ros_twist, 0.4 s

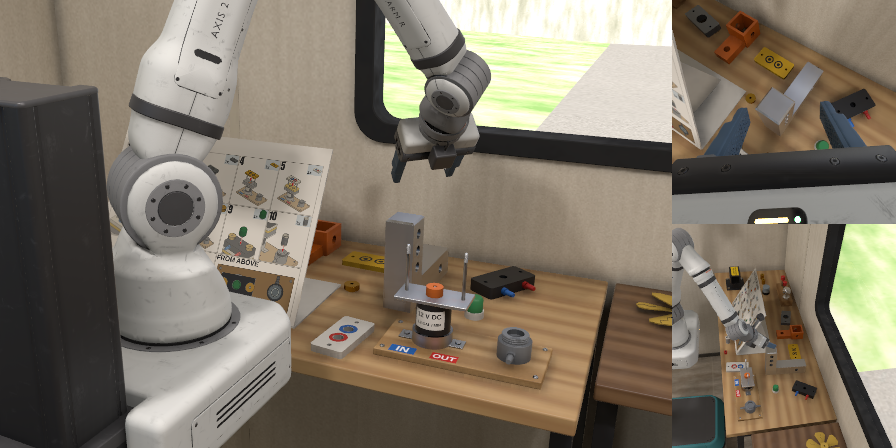R 491 -167 252, 58 38 -72, 61 -79 7, 76. Base. Camera -619 -542 566, 85 40 -33, 43 -90 1

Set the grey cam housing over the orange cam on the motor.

twist: {linear: {x: 0.179, y: 0.175, z: -0.098}, angular: {x: -0.04, y: 0.15, z: 0.47}}
gripper: {position: 0.076}
cmd_vel: {linear: {x: 0.000, y: 0.000}, angular: {z: 0.000}}
